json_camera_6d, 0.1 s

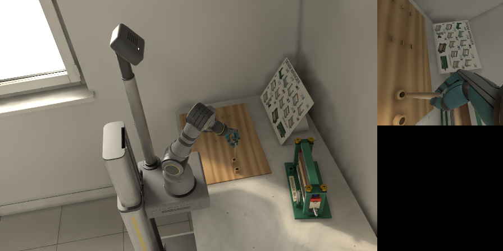R 228 91 1940, 34 85 40, 76 -50 41, 3, tips 13 27 105, 13 48 106, 6 37 56. Base. Camera 2283, -12 -73 -67
{"arm": {"position": [0.228, 0.091, 1.940], "rotation": [-0.550, -0.162, 0.820, 0.761, -0.501, 0.412], "gripper": 0.003, "thumb": [0.013, 0.027, 0.105], "index": [0.013, 0.048, 0.106], "middle": [0.006, 0.037, 0.056]}, "base": [0.000, 0.000, 0.000]}

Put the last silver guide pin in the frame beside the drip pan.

{"arm": {"position": [0.285, 0.099, 1.914], "rotation": [-0.668, -0.069, 0.741, 0.632, -0.577, 0.517], "gripper": 0.000, "thumb": [0.014, 0.037, 0.102], "index": [0.015, 0.038, 0.103], "middle": [0.006, 0.037, 0.054]}, "base": [0.000, 0.000, 0.000]}
